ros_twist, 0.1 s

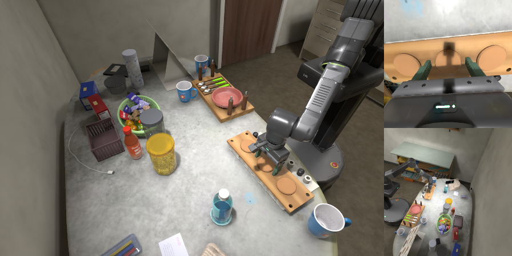R 634 238 48, 0 0 -100, 7 -100 0, 86. Base. Camera 1053 553 748, -25 -64 -73, -91 41 -5

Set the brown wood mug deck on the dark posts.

twist: {linear: {x: -0.004, y: -0.007, z: 0.009}, angular: {x: 0.00, y: 0.00, z: 0.00}}
gripper: {position: 0.046}
cmd_vel: {linear: {x: 0.000, y: 0.000}, angular: {z: 0.00}}
